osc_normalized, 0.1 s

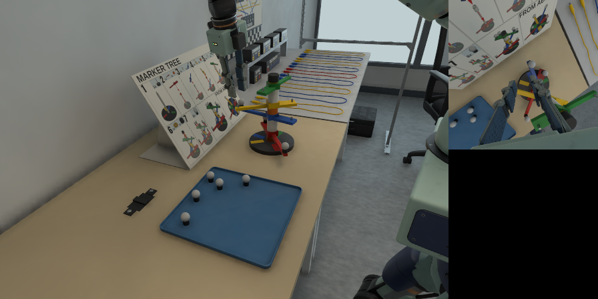R 605 -178 190, 0 -21 -98, -14 -97 21, 32. Base. Camera 97 516 491, 54 -66 -51, -79 -61 -5

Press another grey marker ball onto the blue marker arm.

[-0.091, 0.134, -0.027, 0.025, -0.022, -0.177, 0.54, 0.000, 0.000, 0.000]
